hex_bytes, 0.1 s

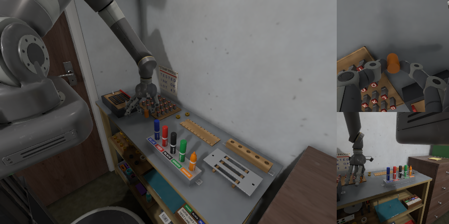R -115 516 783, -5 100 -1, -98 -5 -17, 19, tips 0 -22 175, 30 111 168, 0 20 178, -30 114 166. Base. Camera 584, 1 55 83, 100 -2 0

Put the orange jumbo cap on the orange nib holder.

8A57C8726800800800F898008008008007DD81B8008008008007EB811800800800
